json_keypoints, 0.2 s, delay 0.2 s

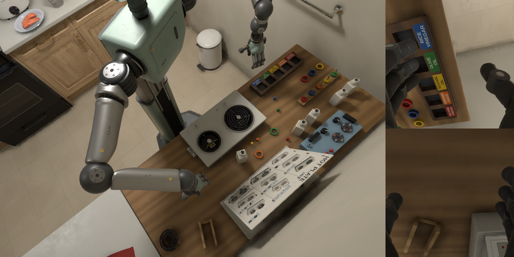R 421 -416 108, 1 2 -100, 37 93 2, 115, tips 0 -67 145, 23 66 147, 0 65 147, -23 65 147. L 393 343 185, 0 0 -100, -75 66 0, 73, tips 0 46 145, 23 -45 147, 0 -45 147, -23 -45 147. Base. Camera 615 -493 1204, -29 29 -91, 87 47 -13
{"right": {"points": [420.4, -418.4, 228.3, 396.1, -478.7, 107.0, 446.1, -353.6, 109.6], "thumb": [0.0, -67.0, 145.0], "index": [23.0, 65.6, 146.8], "middle": [0.0, 65.5, 146.9], "ring": [-23.0, 65.0, 147.0]}, "left": {"points": [392.9, 342.6, 305.3, 357.9, 373.7, 185.3, 427.8, 311.7, 185.2], "thumb": [0.0, 46.4, 145.1], "index": [23.0, -44.8, 146.5], "middle": [0.0, -44.8, 146.5], "ring": [-23.0, -44.8, 146.5]}, "base": [0.0, 0.0, 0.000]}

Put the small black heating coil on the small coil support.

{"right": {"points": [414.0, -535.2, 222.8, 390.8, -595.5, 101.5, 439.1, -470.3, 104.2], "thumb": [0.0, -67.1, 144.7], "index": [23.0, 65.6, 146.6], "middle": [0.0, 65.5, 146.4], "ring": [-23.0, 65.8, 146.8]}, "left": {"points": [393.1, 342.6, 305.3, 357.7, 374.0, 185.4, 428.2, 311.4, 185.2], "thumb": [0.0, 46.6, 144.6], "index": [23.0, -44.9, 146.8], "middle": [0.0, -45.1, 146.5], "ring": [-23.0, -44.9, 146.8]}, "base": [0.1, 0.1, 0.000]}
